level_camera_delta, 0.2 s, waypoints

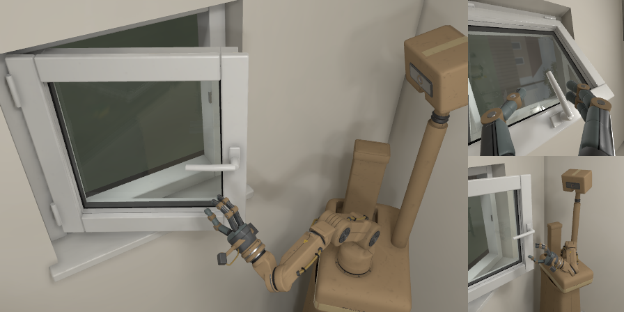R -50 807 800, -68 -50 54, 36 -86 -35, 58, tips 0 -37 122, 10 36 123, -10 36 123. Camera 2285, 0 63 78, 100 0 0

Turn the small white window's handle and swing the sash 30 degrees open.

R500500501500500500501t500500500i500500500m500500500
